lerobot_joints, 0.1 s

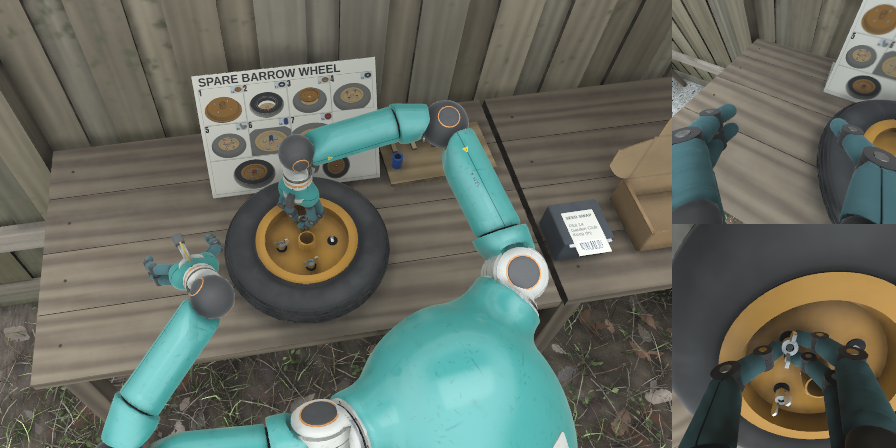R joints 138 50 -93 90 -68 84 42, 525 -46 78, 0 0 -100, -90 -43 -1, 3, tips 0 -8 144, 12 17 145, -12 7 145. L joints 87 87 -23 134 -115 83 -30, 543 229 200, 81 -11 -58, -14 -99 -1, 105, tips 0 62 145, 12 -60 147, -12 -60 147. Torso joints 346. Base. Camera -115 395 1246, 42 -36 -84, -64 -77 1
{"right_j1.pos": 138.2, "right_j2.pos": 49.6, "right_j3.pos": -92.6, "right_j4.pos": 90.4, "right_j5.pos": -67.7, "right_j6.pos": 83.6, "right_j7.pos": 41.9, "right_grip.pos": 2, "right_thumb_x.pos": 0.0, "right_thumb_y.pos": -7.7, "right_thumb_z.pos": 143.9, "right_index_x.pos": 11.5, "right_index_y.pos": 17.1, "right_index_z.pos": 145.4, "right_middle_x.pos": -11.5, "right_middle_y.pos": 7.3, "right_middle_z.pos": 145.4, "left_j1.pos": 86.9, "left_j2.pos": 86.5, "left_j3.pos": -23.2, "left_j4.pos": 134.1, "left_j5.pos": -114.9, "left_j6.pos": 83.4, "left_j7.pos": -29.6, "left_grip.pos": 83, "left_thumb_x.pos": 0.0, "left_thumb_y.pos": 61.6, "left_thumb_z.pos": 145.5, "left_index_x.pos": 11.5, "left_index_y.pos": -60.0, "left_index_z.pos": 146.8, "left_middle_x.pos": -11.5, "left_middle_y.pos": -60.1, "left_middle_z.pos": 146.6, "t1.pos": 345.8, "forward.pos": 0.0, "left.pos": 0.0, "turn_left.pos": 0.0}

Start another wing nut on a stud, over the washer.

{"right_j1.pos": 139.8, "right_j2.pos": 49.9, "right_j3.pos": -95.3, "right_j4.pos": 90.6, "right_j5.pos": -66.4, "right_j6.pos": 81.8, "right_j7.pos": 69.9, "right_grip.pos": 0, "right_thumb_x.pos": 0.0, "right_thumb_y.pos": 0.8, "right_thumb_z.pos": 140.1, "right_index_x.pos": 11.5, "right_index_y.pos": 8.1, "right_index_z.pos": 143.2, "right_middle_x.pos": -11.5, "right_middle_y.pos": 1.6, "right_middle_z.pos": 142.9, "left_j1.pos": 86.9, "left_j2.pos": 86.5, "left_j3.pos": -23.2, "left_j4.pos": 134.0, "left_j5.pos": -114.9, "left_j6.pos": 83.5, "left_j7.pos": -29.6, "left_grip.pos": 83, "left_thumb_x.pos": 0.0, "left_thumb_y.pos": 61.8, "left_thumb_z.pos": 145.0, "left_index_x.pos": 11.5, "left_index_y.pos": -60.6, "left_index_z.pos": 146.7, "left_middle_x.pos": -11.5, "left_middle_y.pos": -59.9, "left_middle_z.pos": 146.7, "t1.pos": 345.7, "forward.pos": -0.1, "left.pos": 0.1, "turn_left.pos": 0.0}
